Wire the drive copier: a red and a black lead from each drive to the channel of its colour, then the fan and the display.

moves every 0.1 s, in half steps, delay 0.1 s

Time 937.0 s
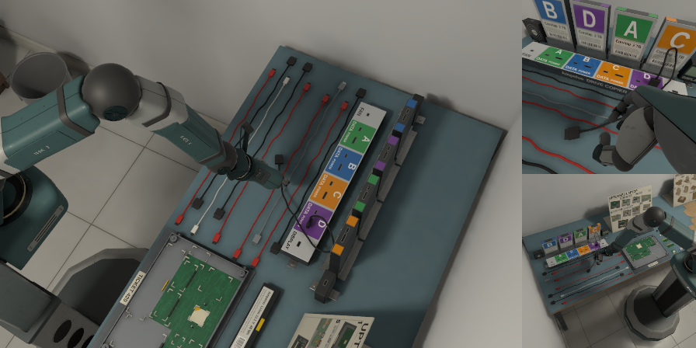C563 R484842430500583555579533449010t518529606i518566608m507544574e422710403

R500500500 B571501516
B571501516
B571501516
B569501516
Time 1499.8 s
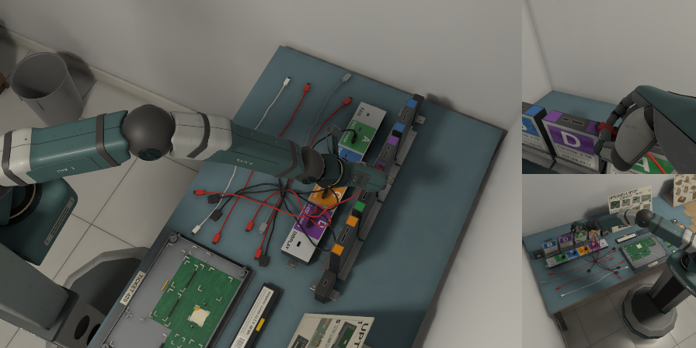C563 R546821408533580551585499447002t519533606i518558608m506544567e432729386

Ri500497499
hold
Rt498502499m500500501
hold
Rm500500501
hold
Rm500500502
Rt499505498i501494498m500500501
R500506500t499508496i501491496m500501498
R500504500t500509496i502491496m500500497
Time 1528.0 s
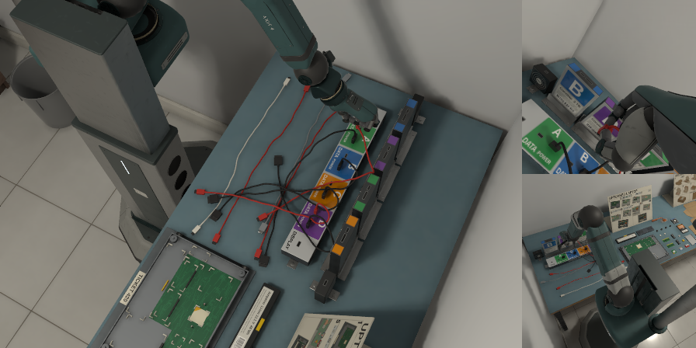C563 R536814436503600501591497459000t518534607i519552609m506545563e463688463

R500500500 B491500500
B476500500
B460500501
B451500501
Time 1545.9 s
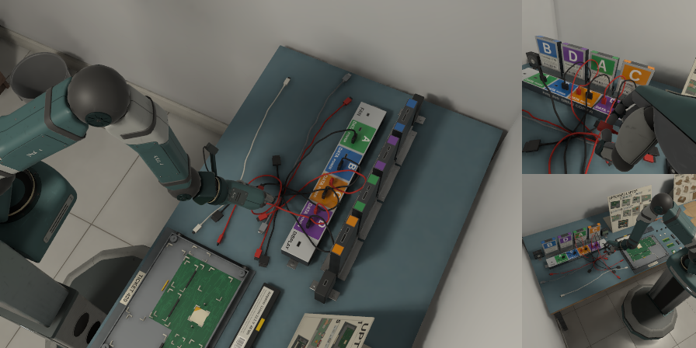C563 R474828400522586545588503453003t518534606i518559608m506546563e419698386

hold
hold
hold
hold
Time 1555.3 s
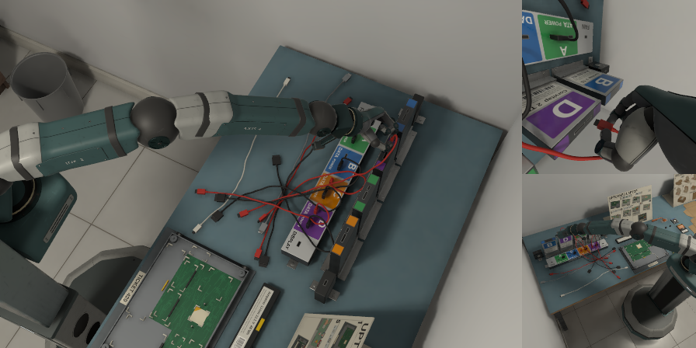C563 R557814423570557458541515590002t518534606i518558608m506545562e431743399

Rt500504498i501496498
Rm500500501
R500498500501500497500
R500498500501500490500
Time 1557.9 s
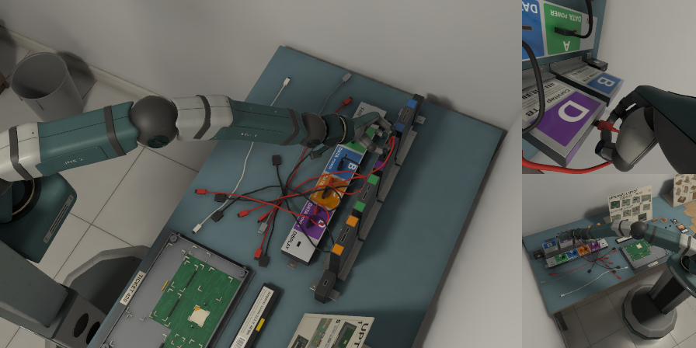C563 R556815423578547459542508590002t518534606i519558608m506545563e431740399

R501500502
R504500502
R504502502
R501502502
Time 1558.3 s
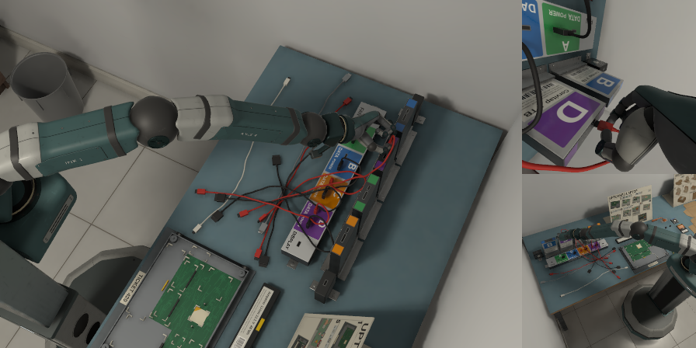C563 R557815423578547459542508590002t518534606i519558608m506545563e431741399

hold
Rt501504499i501495497
Rt501505498i501494496
Ri501494497
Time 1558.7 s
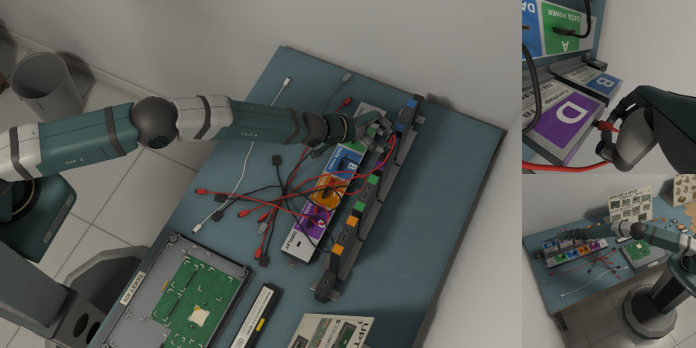C563 R556815423578547459542508590002t518534606i519558608m506545563e431741399

R499500498505502497500t501507497i501493496
R498500497512504493500t501505498i500495498m500500499
R500502496514506491500i501495497
R501502497510504494500i501495498
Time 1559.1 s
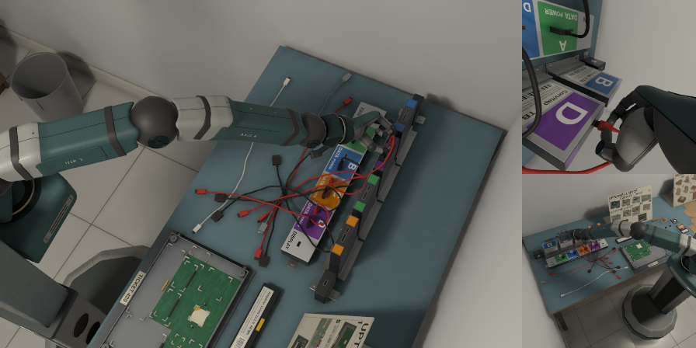C563 R556815423579547460544502590002t517534606i518558608m506545563e431741399

R501504497507504496500t501506498i501494497
R501506497505502497500t501507497i501493497
R499506498t502508497i502492496
R499504498t502509496i502491495
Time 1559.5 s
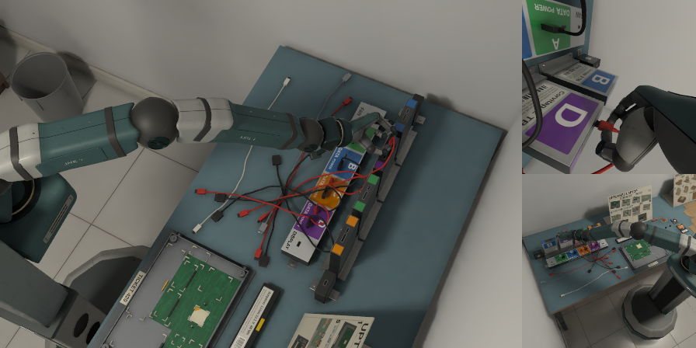C563 R556815423580546461546496589002t517534606i518558608m506545562e431741399

Rt503510496i502490495
Rt502510495
Rt503512494i502488493
R499506498502500499500t502514493i502487492
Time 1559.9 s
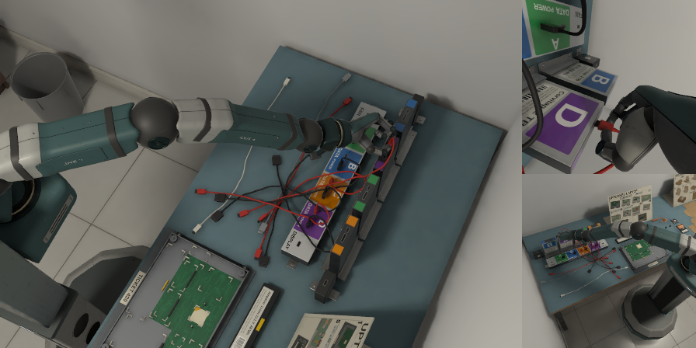C563 R556815423580546461546496589002t518534606i519558608m506545562e431741399

R499508498503502498500i502486492
R498510497504502500500
R500512496503502498500t503514493
hold
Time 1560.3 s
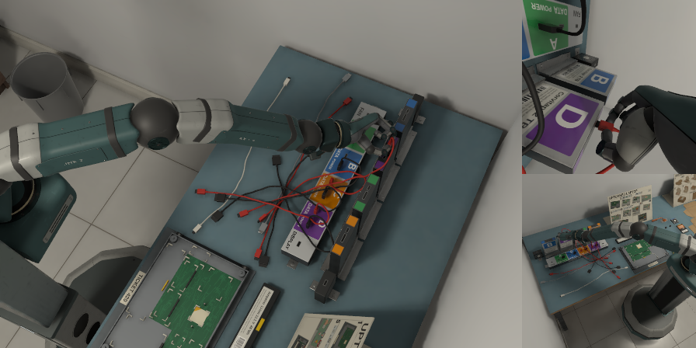C563 R556815422580546462547493588001t517534606i519558608m506545562e431741399

hold
hold
R500512500501500502500t504515492
R499514498503502501500
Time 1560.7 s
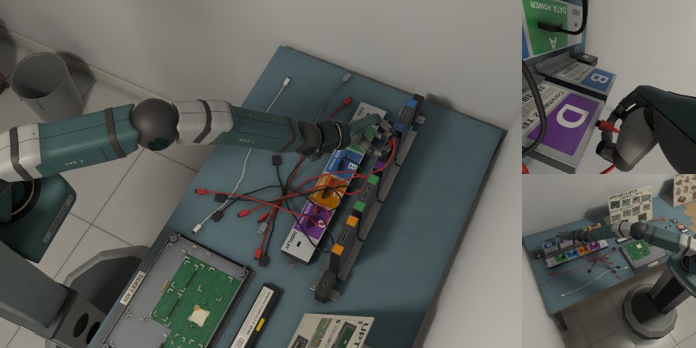C563 R556816422580546462547492588001t517534606i518557608m506545562e431742399

R499516498503502498500
R499518498503502498500
hold
R499516498
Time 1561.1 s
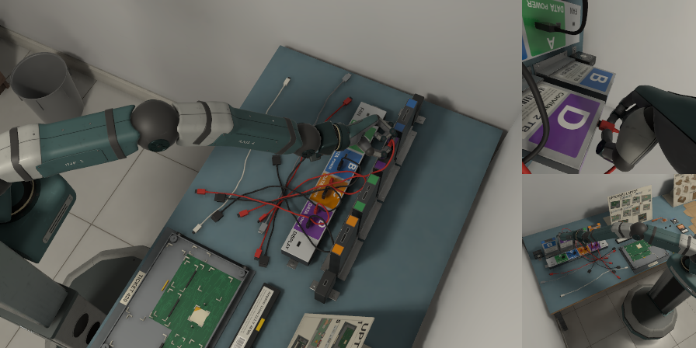C563 R556816422580546462548488587001t517535606i518557608m506545562e431742398

hold
hold
R500516500
R500518500
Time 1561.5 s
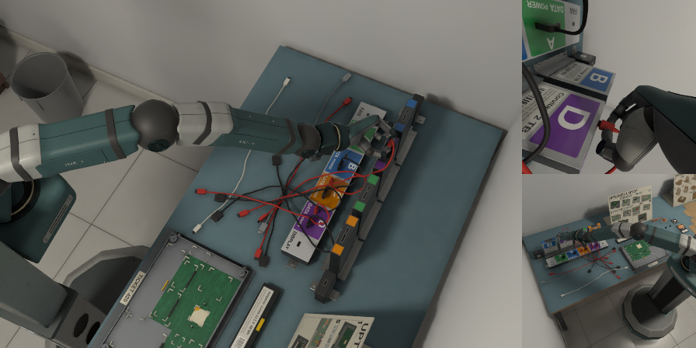C563 R556816422580546462548488587001t517535606i518557608m506545562e431743398

hold
R500520500
hold
hold
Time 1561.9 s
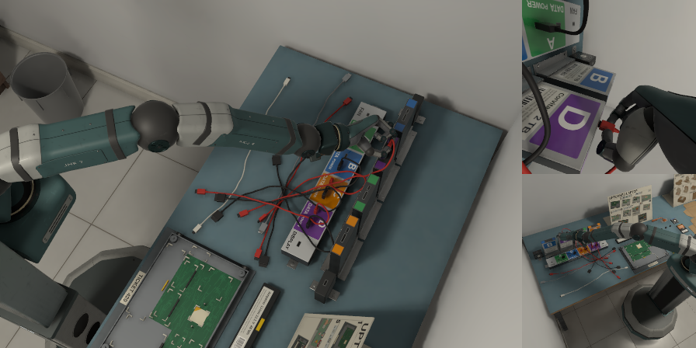C563 R556817422580546462548488587001t517535606i518557608m506545562e431743399

hold
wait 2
R500510500500500500500
R500508500t504511495i502489495
R500504500t501504498i501496498
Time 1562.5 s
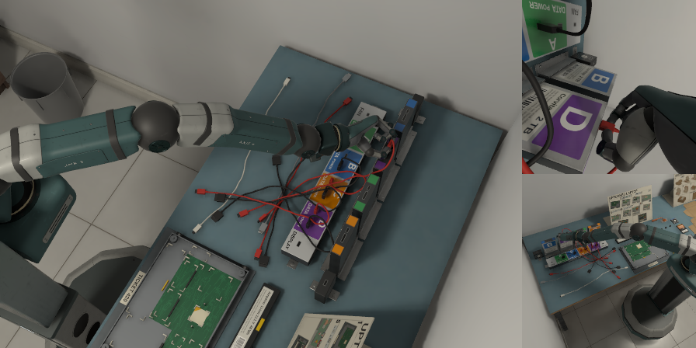C563 R556817422580546462548488587001t517535606i518557608m506545562e431743399

R500502500t500499500i500501500
Rt500497500i500503500
R502502499t500495500i500504500
hold
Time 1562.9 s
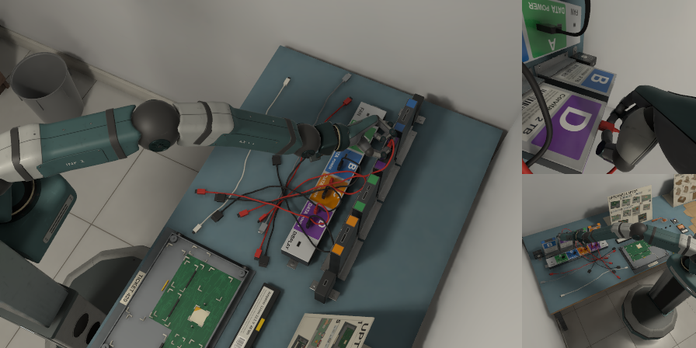C563 R556817422580546462548488587005t517533606i518560608m506545562e431743399

Rt500498500i499502500
Ri499502499m500499505
Rt501500500m500499506
Ri500501500m500501507
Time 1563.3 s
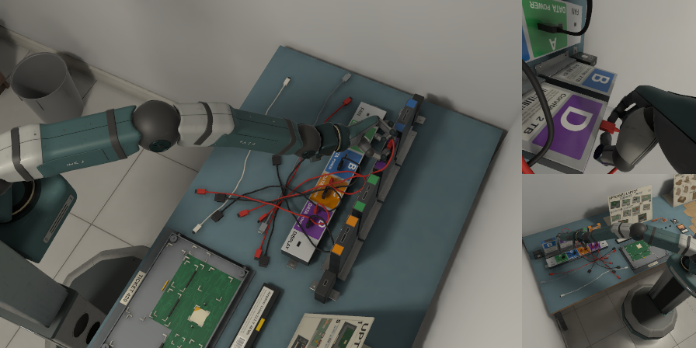C563 R556817422580546462548488587009t517530606i518563608m506544565e431743398

Rm500500506
R498498501t500499500i500502500m500500505
R489486505i500502500m500499504
R480472510502498499500m500500502
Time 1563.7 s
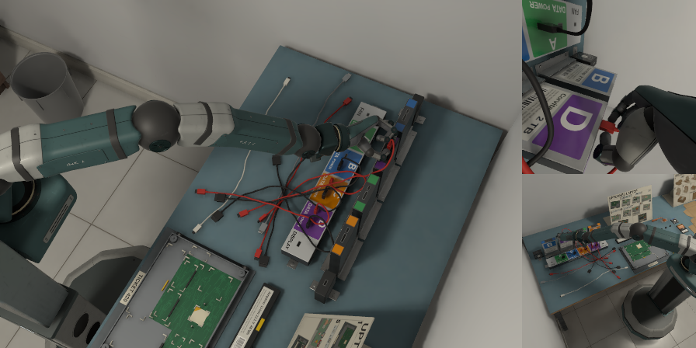C563 R556817422580546462547488587010t517529606i518565608m506544572e431741399

R469458515503498501500m500500502
R463452512502498503500m500500501
R466454484510504508500
R472464452519514514500
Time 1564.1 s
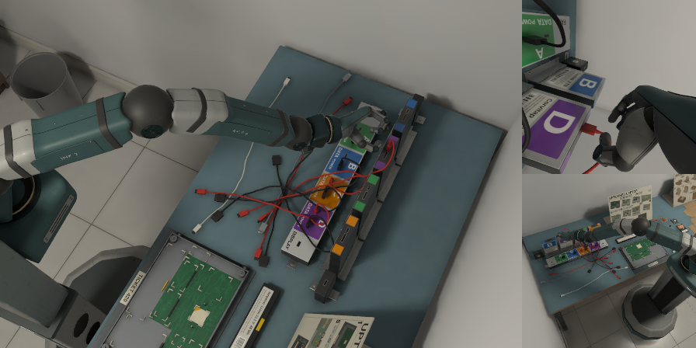C563 R549808425580548464547487588011t517529606i518566608m506544574e428725399

R482478431523520518500
R490490424523522521500
R492496424522522519500
R491498423523524518500
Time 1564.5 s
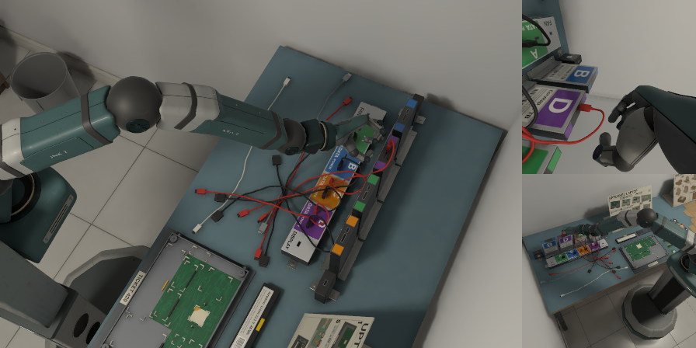C563 R545804410568563463560480577011t517529606i518566608m506544574e427716392

R489496422525524517500
R485498424522524517500
R483496425522524517500
R482496426522526517500
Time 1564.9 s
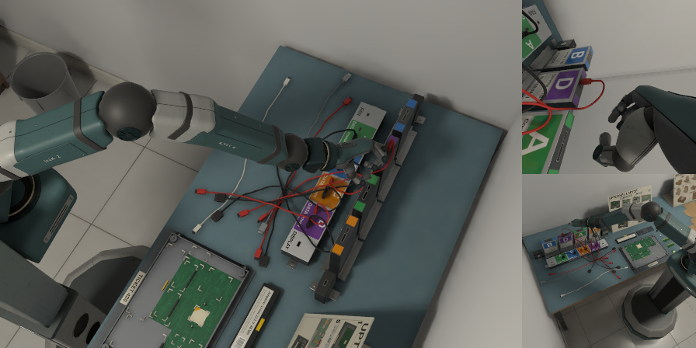C563 R542804395553577465575477561011t517529606i518566608m506544574e426711385

R481494429523526514500
R478494428523526514500
R477492430522526512500
R473494432520526513500
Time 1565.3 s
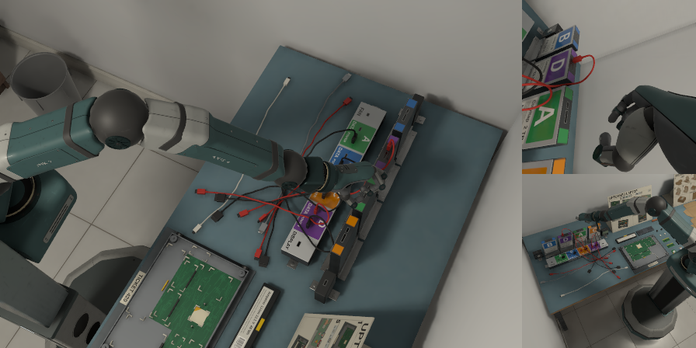C563 R537803380538588470588476541011t517529606i518566608m506544574e424706379

R473494434522526512500
R473492439519526512500
R483494461513516509500
R495498484505506504500
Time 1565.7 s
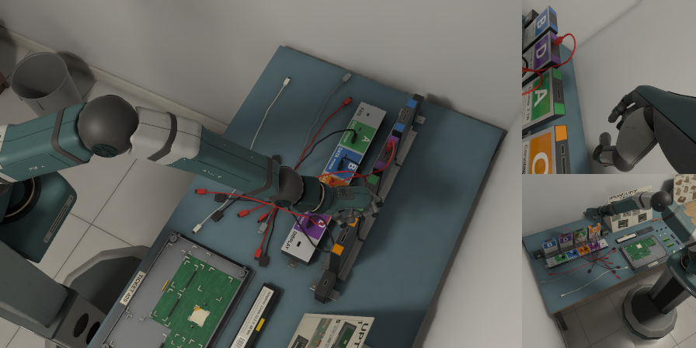C563 R531802368525594478596479521011t517529606i518566608m506544574e422702374

R501500497
hold
hold
hold
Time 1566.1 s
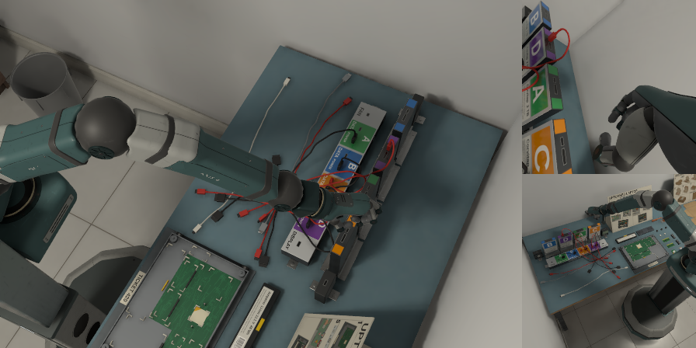C563 R530802367524595479596480520011t517529606i518566608m506544574e422702374

hold
hold
R499500498
hold
hold
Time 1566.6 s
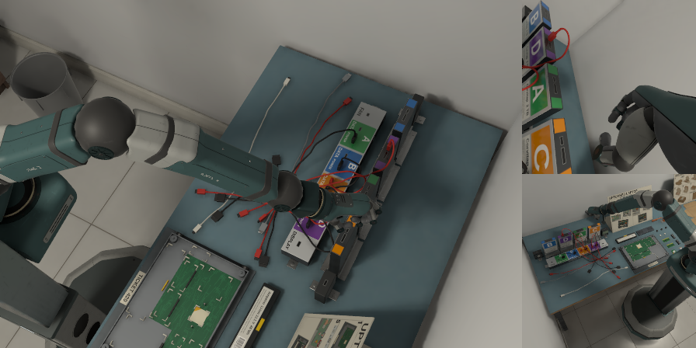C563 R530802367524595478596480520011t517529606i518566608m506544574e422702373

hold
B502500500
B508500499
B517500498
B526500496
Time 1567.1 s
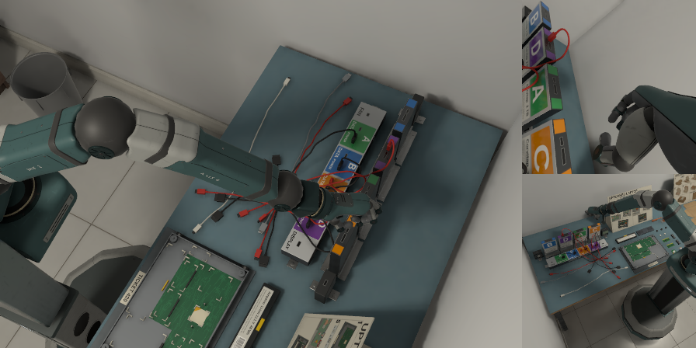C563 R531802368524595479596480520011t517529606i518566608m506544574e423702376

B534500495
B542500494
B549500494
R501500502 B555500493
